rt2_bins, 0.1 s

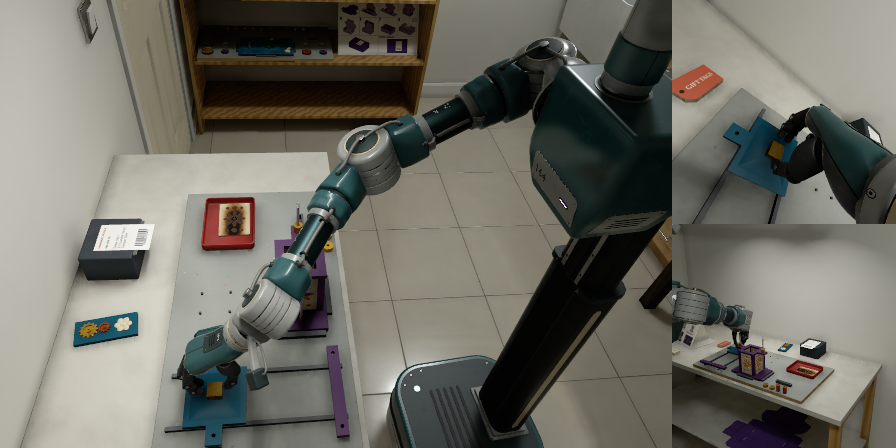R 685 107 75, 0 1 -100, 99 -10 0, 33, tips 15 23 124, 24 71 125, 7 71 125, -10 41 66, -21 39 60. Base. Camera 609 552 916, -18 -68 -71, -98 20 6

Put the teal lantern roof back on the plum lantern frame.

0 128 128 126 128 128 128 166 128 128 128 128 128 128 128 128 128 128 128 128 128 128 128 128 128 128
